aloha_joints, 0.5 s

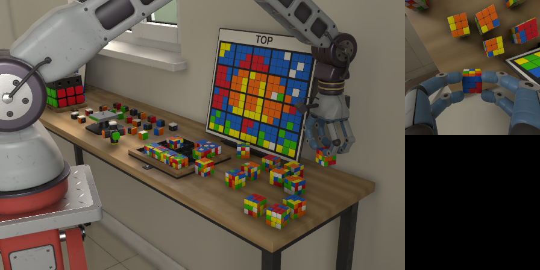R joints 87 54 75 0 51 -89, 312 -686 858, 0 -1 -100, 100 4 0, 29, tips 18 -23 130, 18 22 130, -18 22 130, -18 -23 130. Torso joints 415. Base. Camera -568 -62 1286, 89 -31 -34, -34 -94 -2
[1.523, 0.942, 1.303, 0.002, 0.890, -1.561, 0.23, 0.018, -0.023, 0.130, 0.018, 0.022, 0.130, -0.018, 0.022, 0.130, -0.018, -0.023, 0.130, 0.415, 0.000, 0.000, 0.000]

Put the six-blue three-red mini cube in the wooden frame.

[1.417, 0.745, 1.697, 0.007, 0.693, -0.667, 0.11, 0.018, -0.019, 0.128, 0.018, 0.013, 0.127, -0.018, 0.015, 0.127, -0.018, -0.014, 0.127, 0.415, 0.000, 0.000, 0.000]
